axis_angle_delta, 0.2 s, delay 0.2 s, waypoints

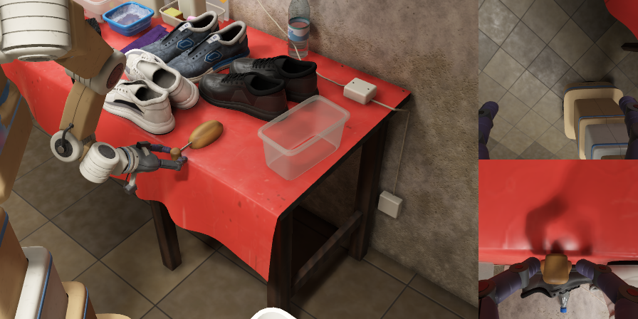R 340 -408 15, 61 -60 -52, 70 71 0, 38, tips 0 -27 146, 0 27 147. L 558 280 305, 0 0 -100, 0 -100 0, 126, tips 0 75 146, 0 -74 147. Camera -731 -539 962, 74 -2 -67, -6 -100 -4

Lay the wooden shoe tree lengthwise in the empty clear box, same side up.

right position: -0.2 0.1 0.0; gripper: 3.2; thumb: 0.0 0.4 0.0; index: 0.0 -0.5 0.0
left position: 0.0 0.1 0.0; rotation: 0.07 -1.00 -0.01 0.1
